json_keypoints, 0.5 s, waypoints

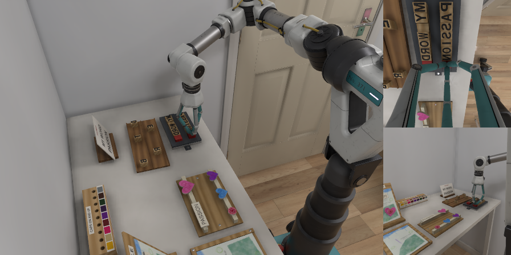R 371 -411 44, 0 -1 -100, -89 47 0, 1, tips 0 -7 200, 6 3 200, -5 3 200. Base. Camera 655 490 892, -23 -72 -66, -95 30 0
{"arm": {"points": [370.8, -409.6, 163.5, 379.9, -415.3, 43.6, 361.7, -405.8, 43.5], "thumb": [0.0, -7.2, 200.3], "index": [6.2, 2.8, 200.3], "middle": [-5.3, 2.9, 200.2]}, "base": [0.0, 0.0, 0.000]}

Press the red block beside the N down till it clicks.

{"arm": {"points": [370.9, -410.9, 171.5, 380.0, -415.4, 51.5, 361.6, -405.8, 51.5], "thumb": [0.0, -6.3, 199.8], "index": [5.3, 3.0, 198.9], "middle": [-5.3, 3.1, 198.8]}, "base": [0.2, -0.5, 0.000]}
